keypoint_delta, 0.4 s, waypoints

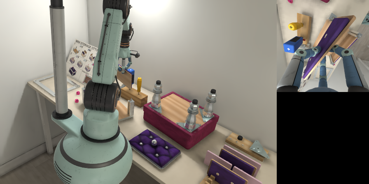R -52 618 1292, 0 100 -2, -84 -1 -53, 21, tips 0 -14 146, 17 12 146, -19 11 146. Base. Camera 903, 3 51 86, 100 -6 0

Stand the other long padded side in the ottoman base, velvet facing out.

R498548502487500494512501508t500517490i495488496m505488495 B500500500
